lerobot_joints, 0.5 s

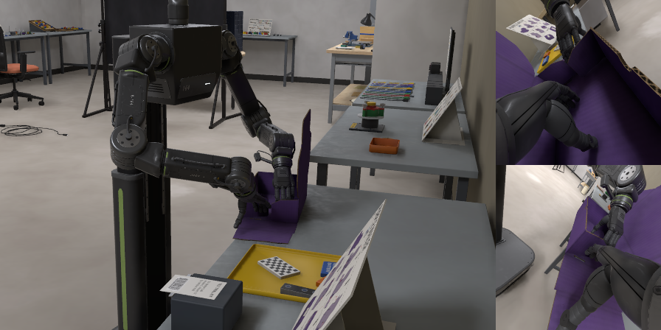R joints 23 42 -46 92 83 -66 -69, 402 -158 838, -5 3 -100, -6 100 3, 81, tips 13 -31 89, 18 108 90, 3 111 91, -11 111 88, -26 105 69. L joints 14 26 -47 104 35 -56 -11, 405 32 834, 0 0 -100, -54 84 0, 65, tips 13 1 104, 17 -79 105, 3 -74 104, -10 -78 102, -23 -78 90. Torso joints 831. Base. Camera 1200 -1564 1458, -48 84 -27, 87 50 2
{"right_j1.pos": 22.5, "right_j2.pos": 42.0, "right_j3.pos": -45.7, "right_j4.pos": 91.9, "right_j5.pos": 83.1, "right_j6.pos": -66.4, "right_j7.pos": -69.2, "right_grip.pos": 100, "right_thumb_x.pos": 12.6, "right_thumb_y.pos": -31.3, "right_thumb_z.pos": 88.9, "right_index_x.pos": 17.9, "right_index_y.pos": 108.4, "right_index_z.pos": 90.5, "right_middle_x.pos": 3.4, "right_middle_y.pos": 111.2, "right_middle_z.pos": 90.9, "right_ring_x.pos": -10.6, "right_ring_y.pos": 111.0, "right_ring_z.pos": 87.9, "right_little_x.pos": -25.9, "right_little_y.pos": 105.4, "right_little_z.pos": 69.5, "left_j1.pos": 13.5, "left_j2.pos": 26.4, "left_j3.pos": -46.8, "left_j4.pos": 103.6, "left_j5.pos": 34.7, "left_j6.pos": -56.4, "left_j7.pos": -11.4, "left_grip.pos": 80, "left_thumb_x.pos": 12.9, "left_thumb_y.pos": 0.5, "left_thumb_z.pos": 104.0, "left_index_x.pos": 17.1, "left_index_y.pos": -79.3, "left_index_z.pos": 105.1, "left_middle_x.pos": 2.8, "left_middle_y.pos": -74.1, "left_middle_z.pos": 104.0, "left_ring_x.pos": -10.3, "left_ring_y.pos": -78.4, "left_ring_z.pos": 102.0, "left_little_x.pos": -22.7, "left_little_y.pos": -78.4, "left_little_z.pos": 90.4, "t1.pos": 831.4, "forward.pos": 0.0, "left.pos": 0.0, "turn_left.pos": 0.0}

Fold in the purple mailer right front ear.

{"right_j1.pos": 32.4, "right_j2.pos": 36.8, "right_j3.pos": -58.2, "right_j4.pos": 85.7, "right_j5.pos": 87.1, "right_j6.pos": -73.3, "right_j7.pos": -69.2, "right_grip.pos": 100, "right_thumb_x.pos": 12.9, "right_thumb_y.pos": -31.0, "right_thumb_z.pos": 89.5, "right_index_x.pos": 17.1, "right_index_y.pos": 110.5, "right_index_z.pos": 89.4, "right_middle_x.pos": 3.7, "right_middle_y.pos": 110.3, "right_middle_z.pos": 91.3, "right_ring_x.pos": -10.7, "right_ring_y.pos": 110.6, "right_ring_z.pos": 87.2, "right_little_x.pos": -26.0, "right_little_y.pos": 105.9, "right_little_z.pos": 69.7, "left_j1.pos": 13.6, "left_j2.pos": 26.1, "left_j3.pos": -47.2, "left_j4.pos": 102.2, "left_j5.pos": 34.7, "left_j6.pos": -55.9, "left_j7.pos": -12.0, "left_grip.pos": 79, "left_thumb_x.pos": 12.9, "left_thumb_y.pos": -1.3, "left_thumb_z.pos": 104.1, "left_index_x.pos": 17.2, "left_index_y.pos": -78.0, "left_index_z.pos": 105.4, "left_middle_x.pos": 2.9, "left_middle_y.pos": -77.8, "left_middle_z.pos": 105.1, "left_ring_x.pos": -10.3, "left_ring_y.pos": -78.6, "left_ring_z.pos": 101.8, "left_little_x.pos": -23.0, "left_little_y.pos": -79.8, "left_little_z.pos": 90.4, "t1.pos": 830.5, "forward.pos": 0.0, "left.pos": 0.0, "turn_left.pos": 0.0}
